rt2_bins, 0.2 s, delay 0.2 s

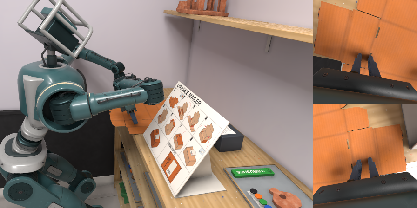R 398 11 838, 35 -5 -93, -13 -99 0, 20. L 432 280 837, 23 -3 -97, -12 -99 0, 20. Base. Camera -28 -1097 1408, 41 84 -37, 91 -41 8

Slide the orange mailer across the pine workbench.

0 127 128 131 129 128 130 209 127 128 128 128 128 128 209 128 128 128
